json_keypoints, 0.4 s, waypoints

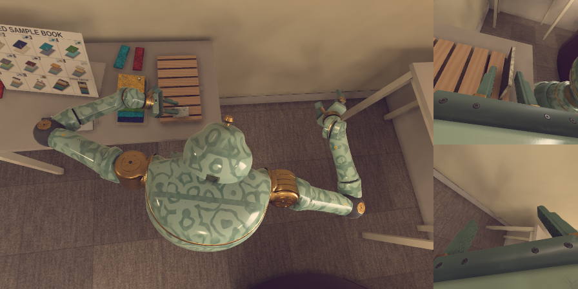R 478 -488 204, 82 -21 -53, 46 -30 84, 110. L 390 174 115, 17 -81 -57, -98 -20 0, 34. Base. Camera -33 41 1102, 27 -7 -96, 11 -99 10
{"right": {"points": [379.2, -463.1, 267.4, 448.3, -469.0, 149.8, 507.9, -507.4, 258.8]}, "left": {"points": [370.1, 270.8, 182.7, 363.6, 168.5, 114.7, 416.8, 179.5, 114.8]}, "base": [0.0, 0.0, 0.000]}

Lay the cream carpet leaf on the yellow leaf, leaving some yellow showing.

{"right": {"points": [379.0, -463.0, 267.5, 448.1, -468.9, 149.9, 507.8, -507.3, 258.8]}, "left": {"points": [369.2, 270.9, 181.9, 379.9, 172.1, 114.0, 399.8, 176.3, 114.0]}, "base": [-0.1, 0.2, 0.000]}
